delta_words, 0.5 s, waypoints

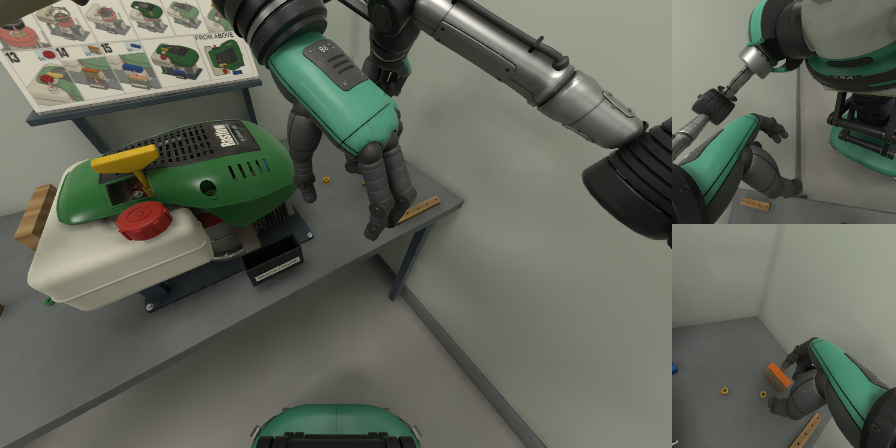R 64 188 507, -21 96 19, 41 -9 91, 31, tips 15 15 124, 15 78 125, 6 44 74, -10 40 66, -21 39 60. L 5 161 167, 0 100 0, -84 0 54, 66, tips 15 -6 125, 24 -87 126, 7 -87 126, -10 -41 66, -21 -39 60. Base. Head 0 35. Camera 448, 0 75 66, 100 0 0

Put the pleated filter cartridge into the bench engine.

R right 87 down 133 away 84 tipaway 10 cw 27 tipleft 7 open 1t500500500i500501500m501500500r500500501l501500500 L right 0 open 1t500500500i500500500m500500500l500500500 B500500500 E500500
